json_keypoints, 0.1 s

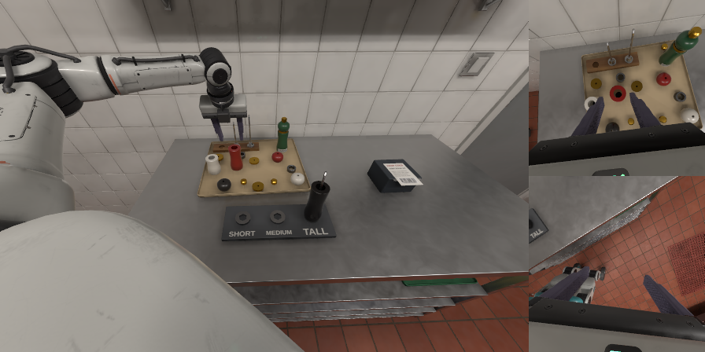R 396 -351 324, 0 0 -100, 0 -100 0, 128. L 529 479 168, 30 25 -92, 64 -77 0, 61. Base. Head 36 43. Camera 137 48 504, 59 43 -68, 59 -81 0
{"right": {"points": [395.7, -351.1, 444.1, 395.7, -276.8, 324.3, 395.7, -424.8, 324.0]}, "left": {"points": [492.7, 449.3, 278.5, 554.2, 447.6, 167.9, 502.9, 509.8, 167.8]}, "base": [0.0, 0.0, 0.000], "head": [0.625, 0.752]}

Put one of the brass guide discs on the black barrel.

{"right": {"points": [395.8, -350.9, 444.3, 395.8, -276.8, 324.3, 395.8, -424.8, 324.2]}, "left": {"points": [497.9, 502.2, 267.2, 560.0, 501.0, 156.9, 508.6, 563.3, 156.8]}}
